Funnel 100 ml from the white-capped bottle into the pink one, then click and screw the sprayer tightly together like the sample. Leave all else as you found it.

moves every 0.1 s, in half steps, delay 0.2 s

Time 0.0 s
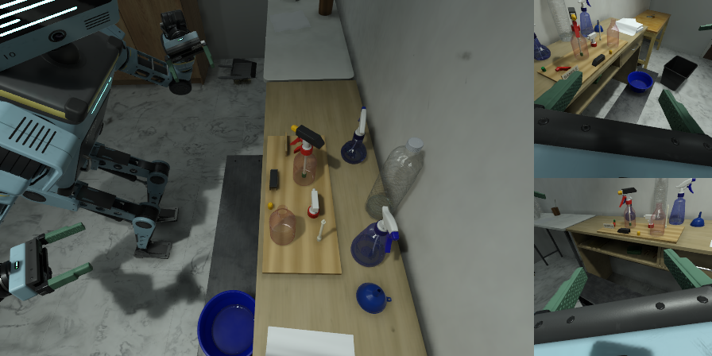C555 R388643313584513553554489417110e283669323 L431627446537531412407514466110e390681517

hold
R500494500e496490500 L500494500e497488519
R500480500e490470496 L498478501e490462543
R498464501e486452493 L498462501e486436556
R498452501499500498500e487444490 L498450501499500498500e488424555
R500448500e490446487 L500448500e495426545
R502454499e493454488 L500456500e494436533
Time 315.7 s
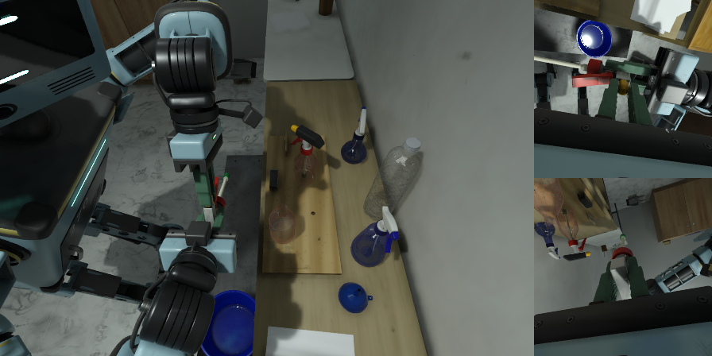C555 R464617318502543590400497503016e423635217 L463604315498591459484459410016e453573412

L500502500497594456500
L500502500498594458500e507520497
L500502500498594458500
L500502500499596457500
L500502500499596457500
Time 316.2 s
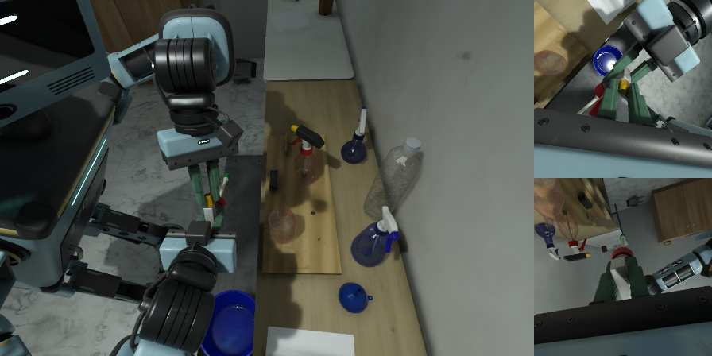C555 R464617318502543590400496503016e423635217 L463604315498591459410480461016e455579411

L500502500498594458500
L500502500498594458500
L501502502499594457500
L500502500499596457500
L500502500499594457500e503510492
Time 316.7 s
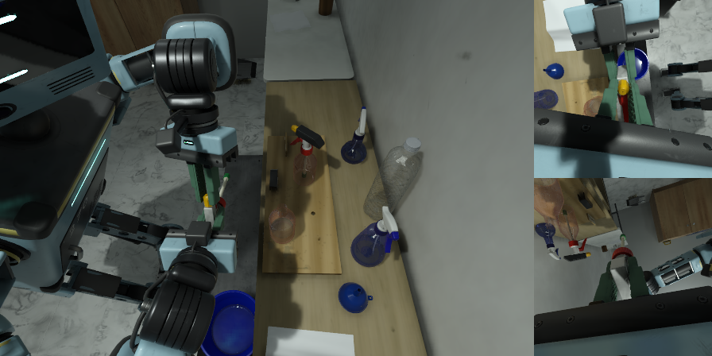C555 R464617318502543590400496503016e423635217 L463604315498591458413519545016e457584409

L500502500499594457500
L501502502499594457500
L501502502499594457500
L500502500499594457500
L500502500499596455500
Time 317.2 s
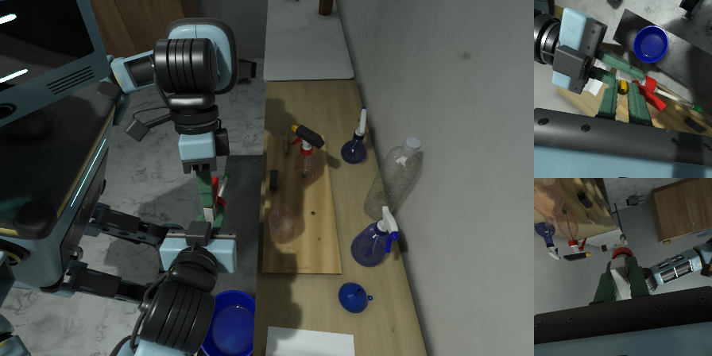C555 R464617318502543590400497503016e422635217 L463604315498591458490541590016e458588407

L500502500499596455500
L500502500499594457500
L500502500498588460500
L500502500500556474500
hold
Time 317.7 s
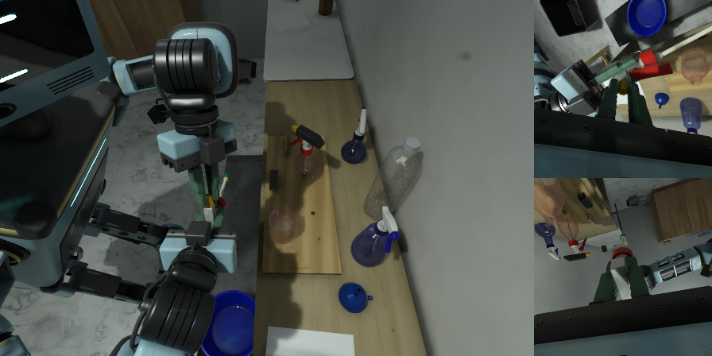C555 R464617318502543590400497503016e423635217 L463604315498591458576528558016e459592405

hold
hold
hold
L500500500501500502511
L501498502500494504500
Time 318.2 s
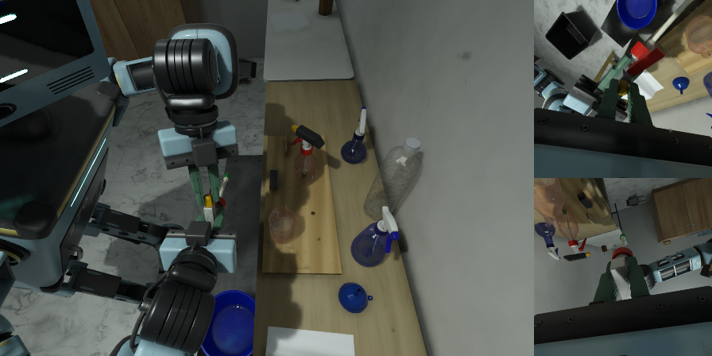C555 R464617318502543590400497503016e423635217 L463604315498591459591519537016e459593405

L500498500499460520500
L500498500502424536500e497486508
L500500500502406542500
L500500500501404545500
L500500500501404545500
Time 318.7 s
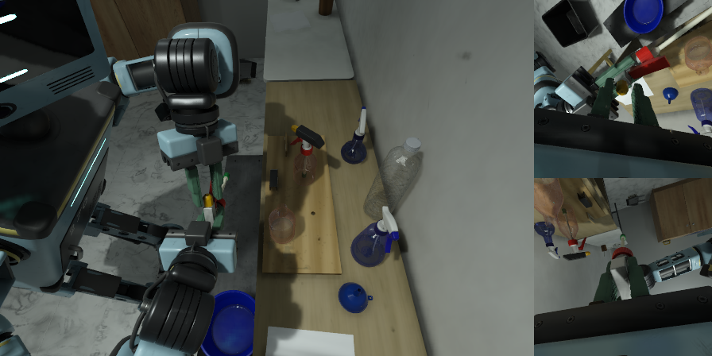C555 R464617318502542591400497503016e422635217 L463604315497591459574530560027e459591405

L500498500501404545500
L500498500501404545500
L500500500501404545500e495480509
L500500500503404544500
L500500500503404544500
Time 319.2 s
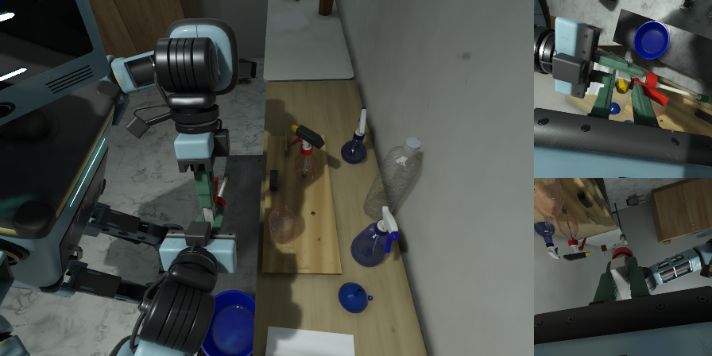C555 R464617318502542591400497503016e422635217 L463604315497591458485541590027e458588407

L500498500501404543500
L500500500501404545500
L500500500501404545500
L500500500501404545500
L500500500501404545500
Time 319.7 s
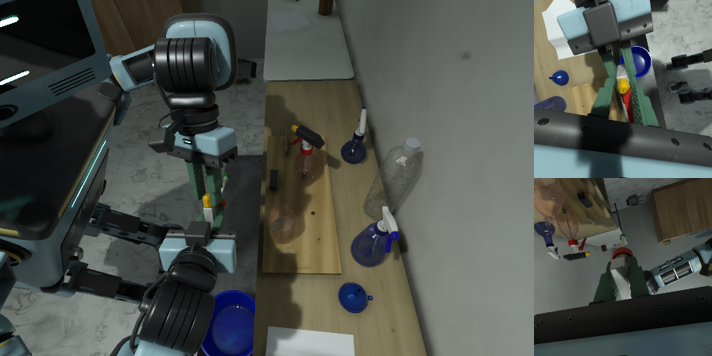C555 R464617318502543591400497503016e423635217 L463604315497591459410516540027e457584409

L500500500501404545500e492476508
L500500500503404544500
L498498501503404544500
L500500500501404545500
L500500500501404545500
